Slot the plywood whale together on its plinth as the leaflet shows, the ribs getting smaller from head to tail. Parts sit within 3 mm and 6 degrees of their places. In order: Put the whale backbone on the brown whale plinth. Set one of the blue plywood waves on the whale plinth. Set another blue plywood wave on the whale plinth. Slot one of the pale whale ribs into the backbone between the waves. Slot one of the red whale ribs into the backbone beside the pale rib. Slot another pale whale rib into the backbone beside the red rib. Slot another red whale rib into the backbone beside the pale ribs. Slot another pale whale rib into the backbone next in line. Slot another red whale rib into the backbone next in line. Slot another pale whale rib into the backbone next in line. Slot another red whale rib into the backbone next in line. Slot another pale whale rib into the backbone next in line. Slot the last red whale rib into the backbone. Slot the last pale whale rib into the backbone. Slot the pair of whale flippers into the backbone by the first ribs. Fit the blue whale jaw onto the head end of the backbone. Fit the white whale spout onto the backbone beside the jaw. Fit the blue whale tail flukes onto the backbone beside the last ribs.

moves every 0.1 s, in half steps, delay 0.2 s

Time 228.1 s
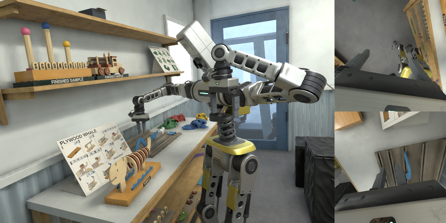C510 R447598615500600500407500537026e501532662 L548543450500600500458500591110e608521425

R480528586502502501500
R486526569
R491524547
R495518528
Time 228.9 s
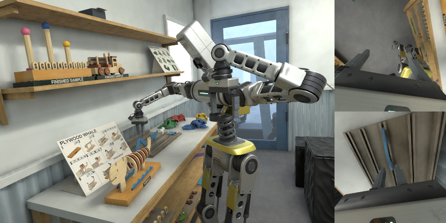C510 R442609643500600500408500539026e506531664 L548543450500600500458500591110e608521425

R500500500
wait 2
R502510501
R502524501499500502500
R502536501
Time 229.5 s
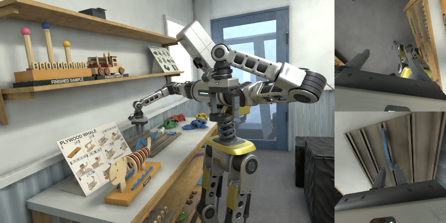C510 R442609642500600500408500540026e506531664 L548543450500600500458500591110e608521425

R502542501
R500538500
R500528500
R500514500
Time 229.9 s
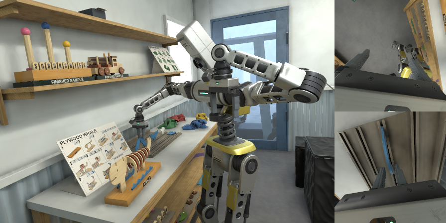C510 R442617642499600500408499540026e505532663 L548543450500600500458500591110e608521425

hold
hold
R500500500500500500474
hold
hold
